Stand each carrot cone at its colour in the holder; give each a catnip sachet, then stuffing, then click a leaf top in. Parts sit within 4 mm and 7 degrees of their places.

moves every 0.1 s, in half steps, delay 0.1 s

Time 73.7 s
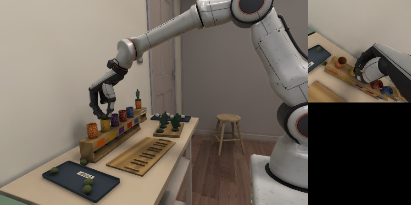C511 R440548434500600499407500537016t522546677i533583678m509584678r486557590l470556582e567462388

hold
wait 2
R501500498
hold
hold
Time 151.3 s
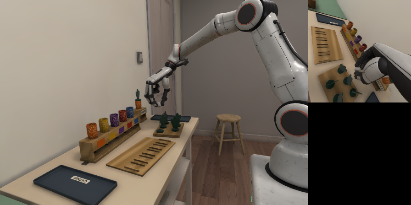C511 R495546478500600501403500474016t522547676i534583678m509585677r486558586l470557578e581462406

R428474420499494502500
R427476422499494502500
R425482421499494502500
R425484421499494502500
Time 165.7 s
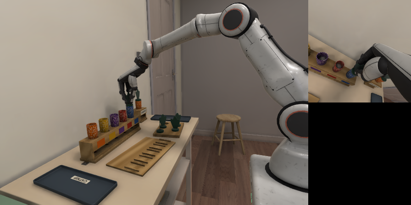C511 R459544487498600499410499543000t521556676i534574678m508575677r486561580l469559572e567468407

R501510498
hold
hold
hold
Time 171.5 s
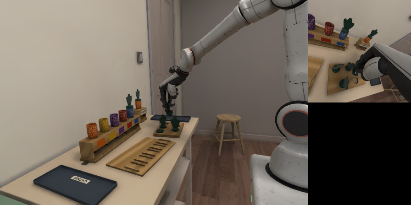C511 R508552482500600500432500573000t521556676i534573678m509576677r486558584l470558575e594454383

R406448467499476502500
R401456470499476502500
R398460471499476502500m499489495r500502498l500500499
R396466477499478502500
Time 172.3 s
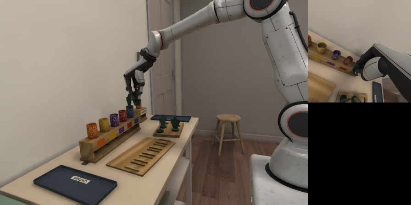C511 R465535471501600499411501546000t521556676i534573678m509576677r486560579l469559572e575461396

R429506493500486503500
R455520495499490504500
R480528500499494504500
R496522499
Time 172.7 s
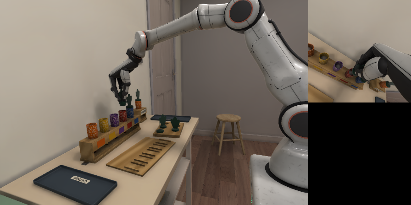C511 R452538469501600499407501538000t521556676i534573678m509576677r486560579l469559572e567465400

hold
hold
hold
R503506502499506502500
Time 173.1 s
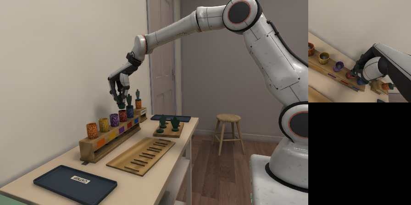C511 R452540469499600499407500537000t521556676i534573678m509576677r486560579l469559572e567465400

R503512502498512503500
R503516502498512503500
R503516500499510502500
R502518497
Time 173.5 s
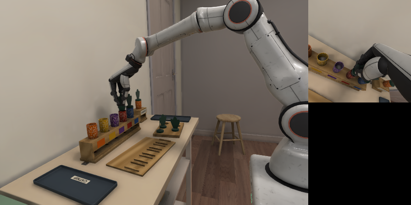C511 R452542470498600497410499544000t521556676i534573678m509576677r486560579l469559572e568465399

R502518497500502500500
R501516498
R501514498
R501518498
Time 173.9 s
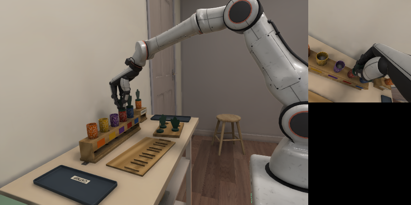C511 R452545469498600497411499545000t521556676i533573678m509576677r486560579l469559572e567465399

R501522498
hold
R501520498
R501510498
R501500498
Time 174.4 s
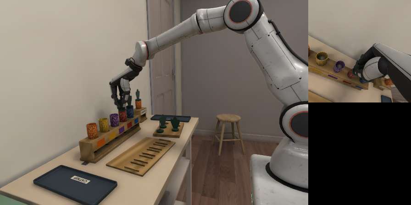C511 R452546469498600498411499545000t521556676i533573678m509576677r486560579l469559572e567465399

R503488500
R503478500
R503480500
hold
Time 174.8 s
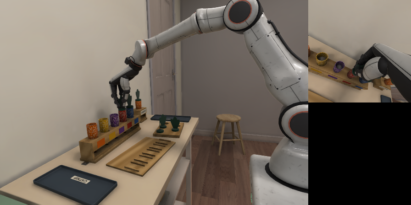C511 R452543469498600497411499545000t521556676i534573678m509576677r486560579l469559572e568464399

R501498498
hold
hold
R503504500500502500500
R501508498502502501500
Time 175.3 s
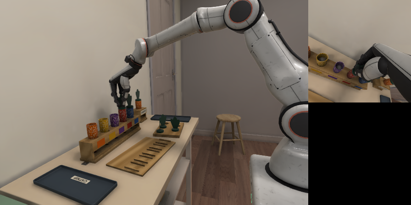C511 R452543469498600497411499546000t521556676i534573678m509576677r486560579l469559572e568464399

R501510498502502501500
R501508498
R503506500500502500500
hold
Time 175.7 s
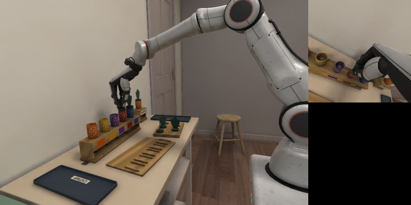C511 R452545469497600498412499547000t521556676i534573678m509576677r486560579l469559572e568464399

hold
R501498498t502521493i497490496m499492496r500501500
R501500498t501507498i499497499m500497499
Rt500499500i500501500m500501500r500499500
R503498500t500499500i500501500r500499500
R503496500t500499500i500502500m500502500
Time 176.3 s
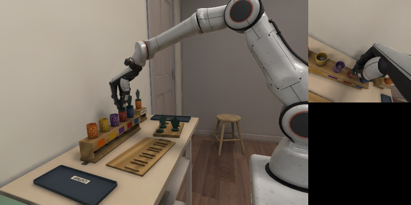C511 R452545469497600498412499547000t521554677i533574678m509577677r486560580l469559572e568464399

R503494500t500498500i500502500m500503500
R501492498t500495500i500507500m500506500r500500502l500499502
R500484500t500490499i500511499m500511500r500499502
R500462500t501489499i500512499m500511500r500498508l501497507
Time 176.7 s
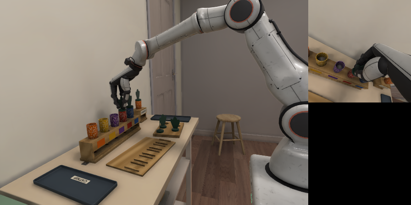C511 R452544469497600498412499547009t521551677i533579678m509582677r486559581l469559573e568464398

R504438501t501493500i500510500m500507501r500499506l501499504
R513424500500496500500r500499504l502497505
R523426500501492498500r500500503l501498504
R540452501501488498500l501498504
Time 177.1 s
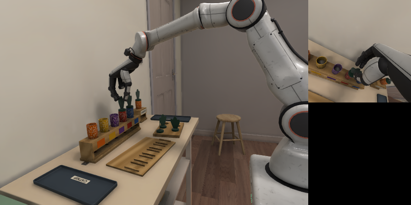C511 R454532469497600498411498546028t521542677i533591678m510591678r486558587l470555580e571463397

R558486500500484500500r499500503
R574522503500478500500r499500503l500501502
R583548502498476499500r500500503
R586562501498476499500r500500503l500501502
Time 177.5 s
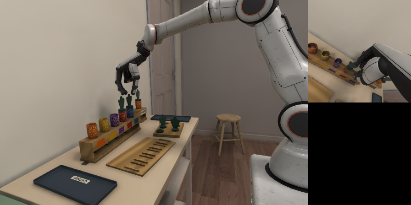C511 R467531470498600499406498533028t522542677i533591678m510591678r486557591l470555583e579459395

R587564503500476497500
R586562501500478497500
R584562500500478497500
R576554501498480499500
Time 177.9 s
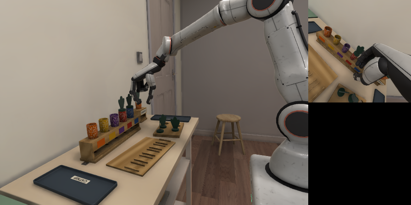C511 R485545470498600500401498516028t522542677i533591678m509591678r486557594l469555585e586457393

R564548502498482499500
R550536501500486497500
R534526499500490497500
R517512498
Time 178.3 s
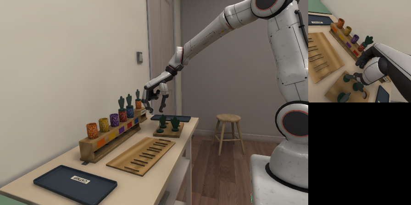C511 R497554471498600500400498504028t522542677i533591678m509591678r486557594l470555585e588457394

hold
hold
hold
R503528500t500505500i500495500m499494500
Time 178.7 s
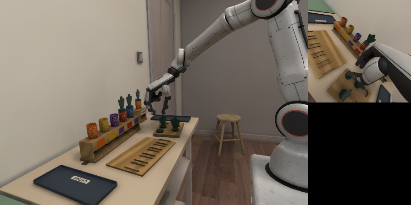C511 R498555471499600500400499503028t522542677i533591678m509591678r486557594l470555585e588457395

R503556500501500498500
R503576500t500505500i500495500m500494500
R501572498t500505500i500495500m500494500
R501562498t500504500i500495500m500494500
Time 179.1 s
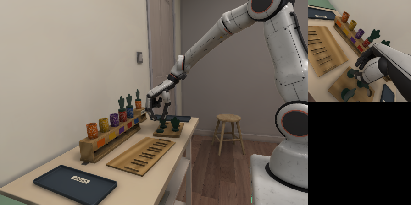C511 R499567471500600500400500503017t522547677i533586678m509585678r486557594l470555585e584459399

R501544498t500505500i500495500m500494500
R501528498t499505500i500495500m500494500
R503514500t499505500i500495500m500494500
Rt499500500i500494500m500496500
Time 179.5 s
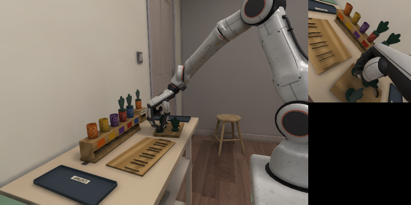C511 R498576471500600500400500503005t522552677i533579678m509577678r486557594l470555585e583460401

Rt500502499i500496500m500499499
Rt501512496i499496498m500494497r500500498l501500498
Rt502523492i498493496m499491495r500500496l501500496
R501496498t503529489i497490495m499488494r500500496
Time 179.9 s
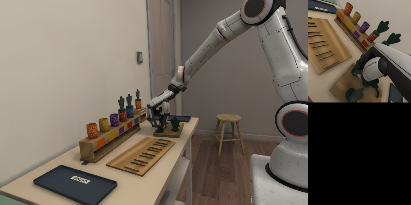C511 R499576471500600500400500503000t522554676i533575678m509574677r486557593l470555584e583460401

R501488498t502526490i497489495r500500496l501501496
R500470500t502522492i498489496m499490495r500500496l501501496
R500452497t501517494i499492497m499492496r500501496
R493438489500504500500r500501496l500501497
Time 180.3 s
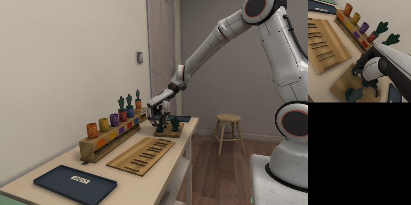C511 R499572471500600500400500503000t522556676i533575677m509574677r486557587l470556578e584459399

R483432476500508500500r500501496l500501497
R467426464500510500500t501518494m499491496r500501496l500501497
R453422456500514500500t501521492i498490496m499490495r499501496l500501497
R439424457500516500500t502524491i498489495m499489494r499501497
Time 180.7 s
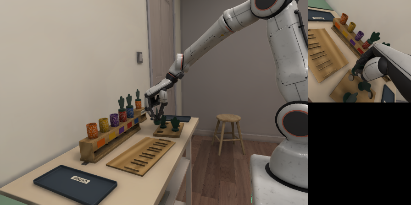C511 R493557465500600500400500509000t522556676i533575677m509574677r486559582l470558575e588456390

R430430460500516500500t502525490m499488494r499502498l500501498
R422438466500514500500i497488495l500501499
R414444470499514502500r500502499
R410456475499514502500
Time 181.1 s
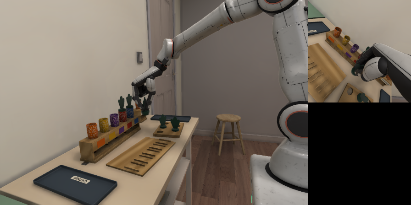C511 R478543457500600500402500521000t522556676i534575677m510574677r485560580l469559572e585456388

R405462478499514502500
R403468484500514503500
R407476488500512503500
R421492491502510501500
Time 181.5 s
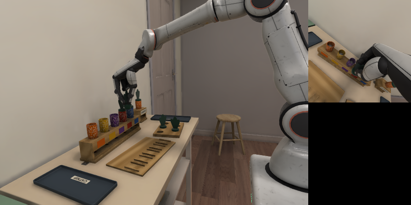C511 R457536453501600499405501531000t522556676i533575677m510573677r486561580l469559572e574460392

R440506496502508501500
R466520498500506503500
R487526500500504503500
R500520500500502503500
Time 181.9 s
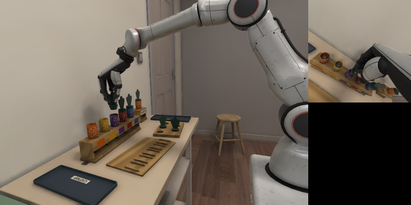C511 R445538452501600499407501536000t522556676i533575677m510573677r486561580l469559572e567463394

R503506500t501519493i498492497m498490495
Rt501517494m498491495
hold
hold
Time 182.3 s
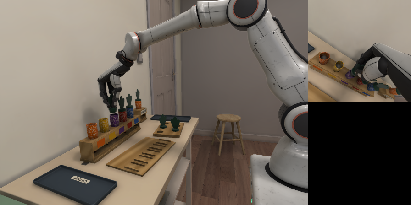C511 R445540452500600499407500537000t522556676i533576677m508573677r486561580l469559572e567463393

hold
R504504501499494502500
R507510501498490503500
R506516502498490503500t501519494
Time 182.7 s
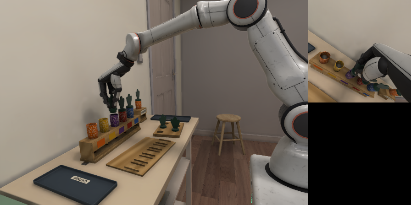C511 R445541452499600499406500533000t522556676i533576677m508573677r486561580l469559572e567463394

R503518500499490502500t501521492i498490496m500489494
R501518498499494502500t501524491i498489496m499488494
R501518498t501525490i497488495m499487493
R503514500t501522492i498490496m499489494
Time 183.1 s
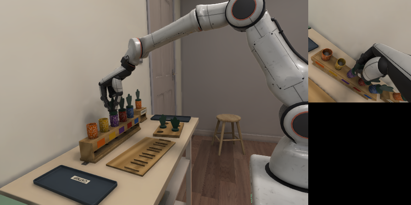C511 R445545452498600498404499529000t522556676i533575677m508573677r486561580l469559572e567464395

R503514500t501517494i498492497m499491495
R502516501t501518493m499490495
R502522501t501521492i498490496m499489494
Rt501524491i498489496m499488494
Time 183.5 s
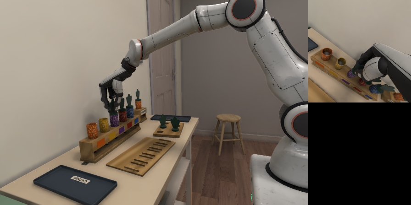C511 R445546452498600498404498529000t522556676i534575678m509573677r486561580l469559572e567464395

R503518500t503526490i497488495
R501510498
R501498498
R503488500
R503478500
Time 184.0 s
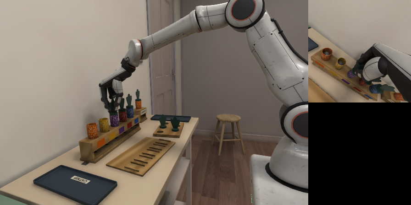C511 R445545452498600498404499529000t522556676i533575678m509573677r486561580l469559572e567464395

R503480500t502520493i499492497m499492496
Rt501518494
Rm500492496
Ri498493497
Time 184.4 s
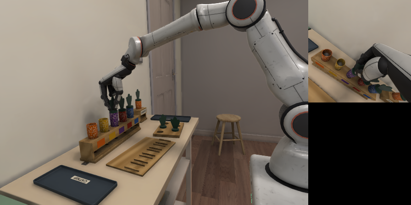C511 R445543452498600498404499529000t522556676i534575678m508574677r486561580l469559572e567463395

hold
hold
R501502498502498501500
R501506498503496500500
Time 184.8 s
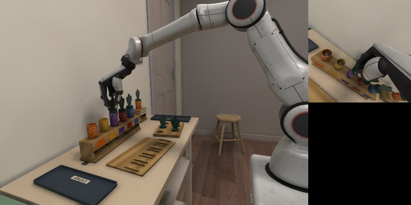C511 R445543452498600498404499529000t522556676i533576678m509574677r486561580l469559572e567463395

R501510498
R503510500
hold
hold
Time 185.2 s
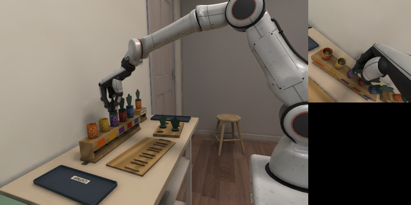C511 R446545452498600499404499527000t522556676i533576678m509574677r486561580l469559572e567464395

hold
hold
R501500498t501514495i499494498m499494497
Rt500505498i500498499m500498499
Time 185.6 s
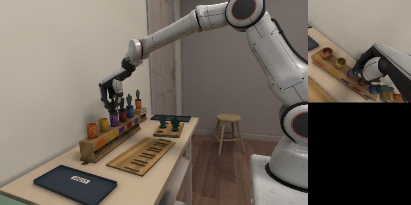C511 R445545452498600499404499527000t522556676i533576678m509574677r486561580l469559572e567464395

Rt500499500i500501500m500501500
R502496501t500499500i500501500m500501500
Rt500499500i500502500m500502500
R503494500t500498500i500502500m500502500
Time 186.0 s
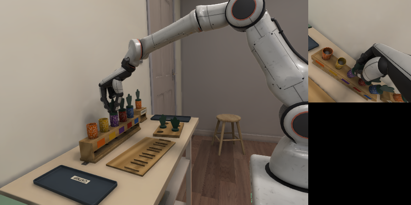C511 R445545452498600499404499527002t522554677i534578678m509576677r486561580l469559572e567464395

R503492500t500495500i500506500m500508500r500499502l500499502
R503486502t500489500i500511500m500513500l500500504
R507470521500504500500t500490500i500511500m500513500r500497508l501497507
R515452542500510500500r500498506l501499504
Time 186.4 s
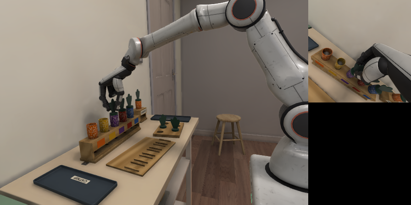C511 R446542454498600499404499528022t522544677i534588678m509588677r486559583l469558576e567464395

R526436561500516500500t499497500l501498506
R535432568500522500500i500501500r500500503l501499505
R545440566501530498500r500500503l501498504
R553456555501534498500r500500503l501500502
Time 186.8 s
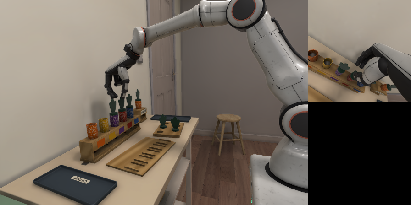C511 R453529467498600499410499543028t521541676i534591678m509591677r486558589l469556583e570463397

R559478539501538498500r500500503l501500502
R561496523501538498500r500500503
R561512510501538498500
R560520501501538498500r500499502
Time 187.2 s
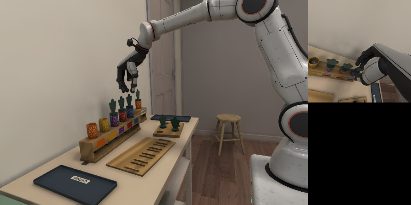C511 R465527474498600499426499567028t521541677i534591678m509591677r486558593l470556585e577459393

R561524497501538498500
R562524498501538498500
R562524498501538498500
R561524497501538496500
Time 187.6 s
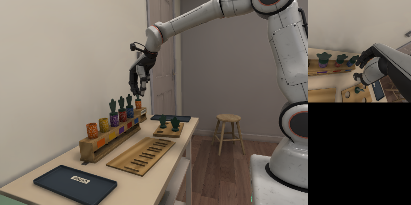C511 R478532474497600499448499586028t521541677i534591678m509591677r486557594l470556585e584456387

R559524496501538496500
R561526497500538497500
R561526497500538497500
R562526498500538497500
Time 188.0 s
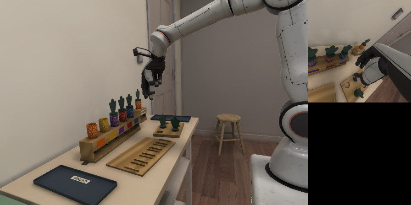C511 R491537474498600500475500597028t521541677i534591678m509591677r486557594l470556585e588455383

R561526497500538497500
R561526497500538497500
R561526497500538497500
R562526498498538496500
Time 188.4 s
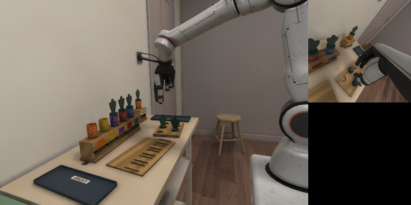C511 R504542474497600500503500600028t521541677i534591678m509591677r486557594l470556585e591454381

R562526498498538496500
R560526499500538497500
R551532497500536497500
R540538498500530497500
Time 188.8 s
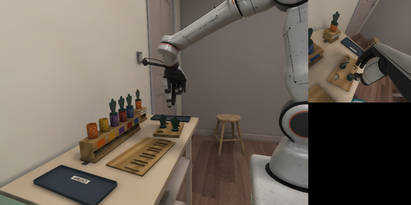C511 R516548474498600500531501595028t521541677i534591678m509591677r486557594l470556585e592454381

R525540497498522496500
R512536497498514496500
R504522498500508497500
R501508498
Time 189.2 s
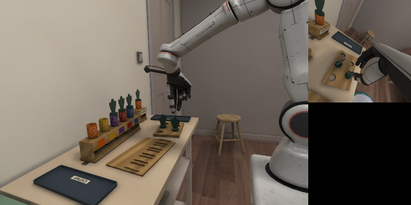C511 R520555474500600500542501591028t521541677i534591678m509591677r486557594l470556585e588455383

hold
hold
R500528500t500505500i500496500m500496500
R500558500
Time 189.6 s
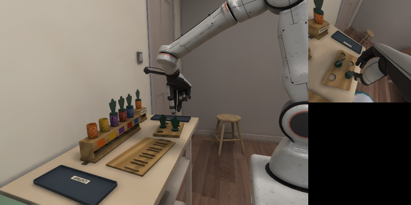C511 R520557474500600500542500591027t521542677i534590678m509590677r486557594l470556585e587455384

R501576498t500505500i500496500m500496500
R501574498t500504500i500496500m500496500
R501562498t500504500i500496500m500496500
R501546498t500504500i500496500m500496500
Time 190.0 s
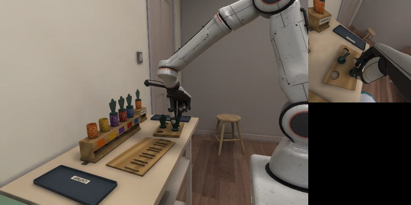C511 R520573474500600499542501591015t521549677i534585678m509585677r486557594l470556585e582457388

R501524498t500504500i500496500m500496500
R501512498t500504500i500496500m500496500
Rt500504500i500496500m500496500
Rt500505500i500496500m500496500
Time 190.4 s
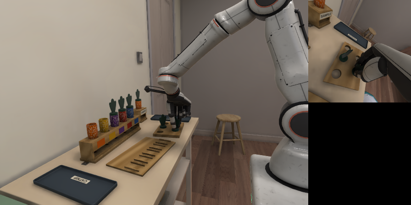C511 R520577474500600500542500591006t521552677i534580678m509581678r486557594l470556585e581457389

Rt500505500i500496500m500495500
Rt500501499i500495500m500495500
R503498500i500496500m500495500
R503490500t501511496i499496498m499498498r500501498l500500498
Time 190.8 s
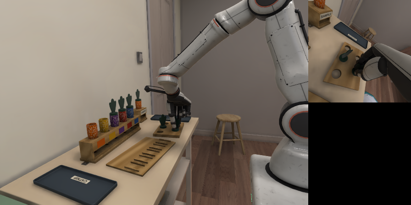C511 R520576474500600500542500591001t521553677i534575678m509575678r486557594l470556585e581457389

R501470498t502523493i498494497m499495497r500500496l500500496
R498450499500498500500t503531488i497490495m499491494r500500496l501500496
R492430497500492500500t503527490i497488495m499489494r500500496l501501496
R483418492500486500500m499488494r500500496l501501496
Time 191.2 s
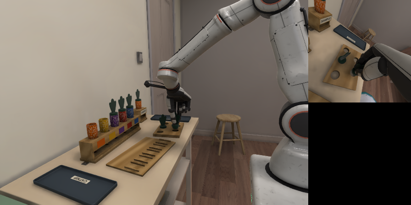C511 R519567474500600500540500592000t521558676i534576678m509576677r486557589l470556581e585456386

R464420481500476500500r500500496
R444434471500468500500r500501496l500501497
R432444467500464500500r500501496l500501497
R429452464499462502500
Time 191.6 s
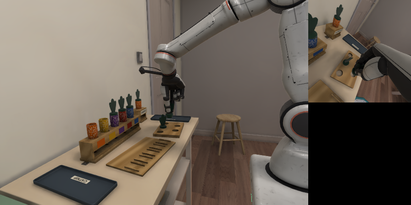C511 R508552468500600500519500598000t521558676i534576678m509576677r486558584l470557576e589455381

R429456464499462502500t503525490r499501496l500501497
R429456464499462502500
R430460465499462502500
R429462464499462502500r500502499l500501499
